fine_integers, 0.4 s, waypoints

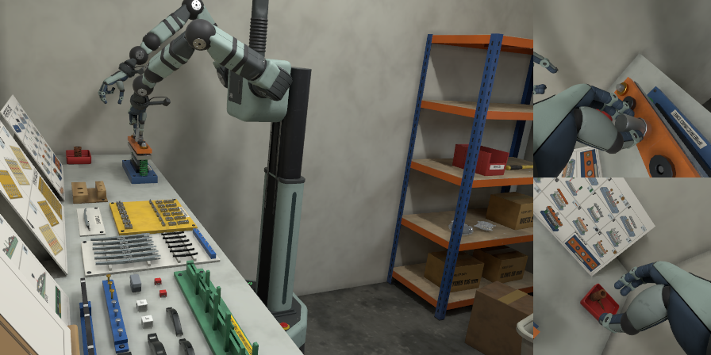R 550 -200 253, 1 0 -100, 100 2 1, 38, tips 13 14 104, 20 65 106, 5 65 105, -8 34 56. L 471 -59 161, 0 -1 -100, -9 100 -1, 18, tips 14 -21 105, 20 -51 105, 5 -51 105, -9 -36 47. Base. Camera 734 1629 470, -41 -87 -26, -91 40 8
54977,-19991,25318,21960,22349,167,3827,1252,1386,10446,1955,6465,10550,492,6482,10536,-818,3394,5554,47123,-5861,16052,-1337,31341,-99,1774,1374,-2086,10468,2043,-5098,10527,453,-5142,10485,-905,-3603,4703,0,0,0

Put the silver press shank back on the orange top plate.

55010,-20041,25291,21965,22353,160,3811,1289,1359,10445,1956,6451,10550,489,6488,10532,-821,3394,5564,47022,-5741,15864,11224,29332,-77,318,1174,-3503,10129,1898,-4447,10328,484,-4450,10162,-908,-3606,4695,3,-5,1
